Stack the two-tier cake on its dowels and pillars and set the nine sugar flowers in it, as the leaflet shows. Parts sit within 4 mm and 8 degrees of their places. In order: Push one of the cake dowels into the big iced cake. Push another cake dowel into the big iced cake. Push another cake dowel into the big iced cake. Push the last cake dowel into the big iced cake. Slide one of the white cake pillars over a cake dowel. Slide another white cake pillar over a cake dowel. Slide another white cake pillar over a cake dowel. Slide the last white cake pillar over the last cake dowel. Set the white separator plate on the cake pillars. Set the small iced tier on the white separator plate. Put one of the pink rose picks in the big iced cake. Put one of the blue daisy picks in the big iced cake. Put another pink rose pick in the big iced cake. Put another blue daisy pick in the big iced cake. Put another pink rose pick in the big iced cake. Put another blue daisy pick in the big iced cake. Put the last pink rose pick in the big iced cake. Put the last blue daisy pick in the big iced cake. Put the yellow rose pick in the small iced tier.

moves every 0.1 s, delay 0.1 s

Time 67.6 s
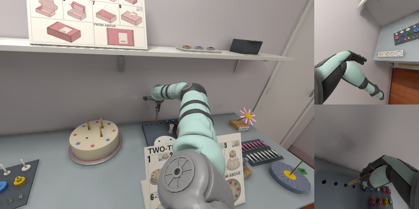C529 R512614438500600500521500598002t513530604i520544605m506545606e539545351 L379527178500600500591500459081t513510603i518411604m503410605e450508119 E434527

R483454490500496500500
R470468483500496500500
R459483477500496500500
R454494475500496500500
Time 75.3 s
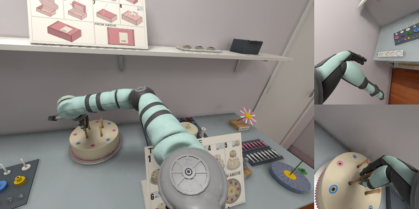C529 R419613380501600502489498599005t513528605i521546606m506546605e495552349 L380527178500600500591500459081t513510603i518411604m503410605e451508119 E434527

Rt500494500i500508499m500508500
Rt500490500i500513499m500512500
Rt500493500i500511500
hold
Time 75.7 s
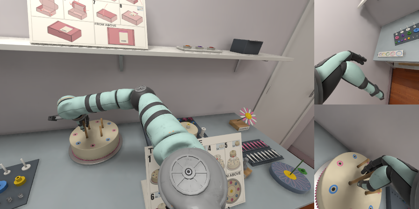C529 R420613380501600502489498599024t513520605i520557605m506557605e495552349 L380527178500600500591500459081t513510603i518411604m503410605e451508119 E434527

Ri500502500
hold
R501496499
R501489500
R501481500
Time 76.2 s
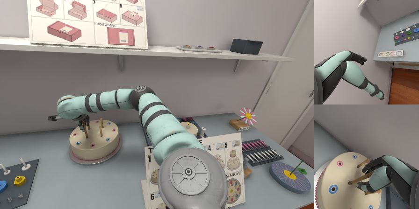C529 R420612380501600502489498599027t513519605i520559605m506559605e495551349 L380527178500600500591500459081t513510603i518411604m503410605e451508119 E434527

R501473499
R501469499
R501474499
R501480500
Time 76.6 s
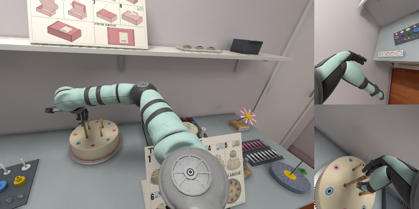C529 R420602380501600502489498599027t513519605i520559605m506559605e496547349 L380527178500600500591500459081t513510603i518411604m503410605e451508119 E434527

R501489500
hold
hold
hold
